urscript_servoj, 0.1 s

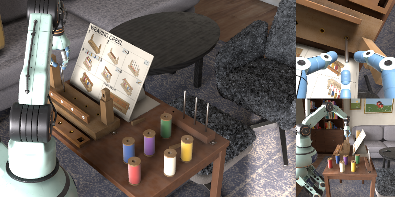R joints -51 43 73 -7 60 -25, 376 473 183, 0 0 -100, 19 98 0, 33, tips 0 -24 147, 21 12 147, -21 12 147. Torso joints 268. Base. Camera -518 -1058 1229, 55 60 -58, 74 -68 0
servoj([-0.8845, 0.7423, 1.2661, -0.1289, 1.0396, -0.4343])
rq_move(196)
set_thumb([0.000, -0.024, 0.147])
set_index([0.021, 0.012, 0.147])
set_middle([-0.021, 0.012, 0.147])
set_torso([0.268])
set_base([0.000, 0.000, 0.0000])

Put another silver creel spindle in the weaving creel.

servoj([-0.8581, 0.6717, 1.2793, -0.1113, 1.1019, -0.4572])
set_thumb([0.000, -0.025, 0.147])
set_base([0.000, 0.000, 0.0001])
